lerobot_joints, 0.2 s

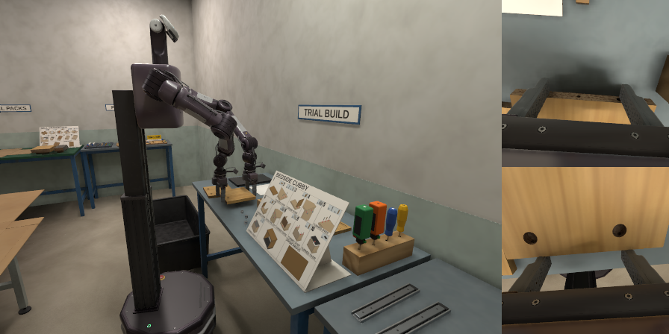R joints 58 2 -112 76 -61 -24 151, 313 39 47, -4 -2 -100, 24 -97 1, 90. L joints 72 9 -124 62 -49 -3 -18, 495 85 51, 4 1 -100, 24 -97 0, 90. Torso joints 925. Base. Camera 255 -1317 556, 16 96 -24, 99 -17 0
{"right_j1.pos": 58.3, "right_j2.pos": 1.6, "right_j3.pos": -112.3, "right_j4.pos": 76.4, "right_j5.pos": -61.5, "right_j6.pos": -24.1, "right_j7.pos": 151.1, "right_grip.pos": 82, "left_j1.pos": 72.0, "left_j2.pos": 9.3, "left_j3.pos": -124.1, "left_j4.pos": 62.1, "left_j5.pos": -48.6, "left_j6.pos": -2.5, "left_j7.pos": -18.0, "left_grip.pos": 82, "t1.pos": 925.2, "forward.pos": 0.0, "left.pos": 0.0, "turn_left.pos": 0.0}

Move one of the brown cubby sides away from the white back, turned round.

{"right_j1.pos": 61.1, "right_j2.pos": 2.4, "right_j3.pos": -111.5, "right_j4.pos": 79.6, "right_j5.pos": -63.0, "right_j6.pos": -24.3, "right_j7.pos": 153.4, "right_grip.pos": 82, "left_j1.pos": 74.0, "left_j2.pos": 10.7, "left_j3.pos": -123.1, "left_j4.pos": 66.5, "left_j5.pos": -50.7, "left_j6.pos": -2.0, "left_j7.pos": -17.0, "left_grip.pos": 82, "t1.pos": 925.9, "forward.pos": 0.2, "left.pos": 0.1, "turn_left.pos": 0.0}
